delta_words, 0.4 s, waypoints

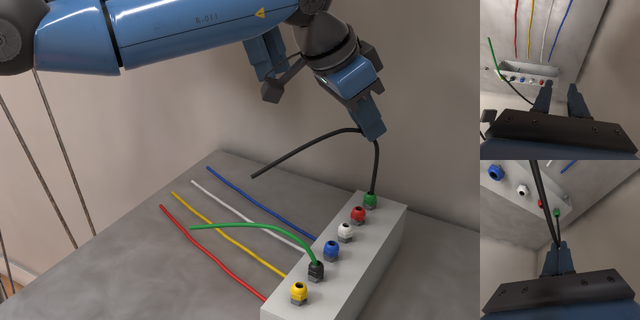R 180 336 670, 50 85 17, -32 0 95, 5. L 52 305 810, 35 90 -26, 59 0 81, 32. Base. Camera 549, 0 50 87, 100 0 0

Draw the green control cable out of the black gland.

R left 17 up 50 near 22 tipaway 0 close 5 L right 1 down 13 near 52 tipaway 0 B500500500
